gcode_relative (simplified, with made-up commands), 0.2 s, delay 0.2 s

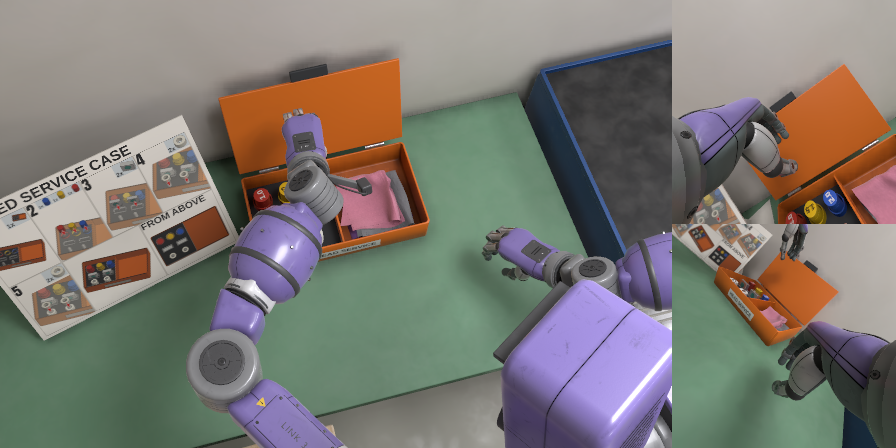R 399 -171 90, 24 9 -97, 91 33 26, 27, tips 15 26 124, 21 68 125, 4 68 125, -13 68 122. L 691 82 234, 39 -8 -92, -90 18 -40, 37, tips 15 -21 125, 21 -73 126, 4 -73 125, -12 -73 122. Base. Camera 69 255 1300, 39 -13 -91, -38 -93 -3

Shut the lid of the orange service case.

T1 G91 G1 X0.0 Y0.0 Z0.0 A0.0 B0.0 C0.0 S26.6
T2 G91 G1 X19.6 Y15.0 Z19.5 A-0.7 B-3.2 C1.3 S37.1
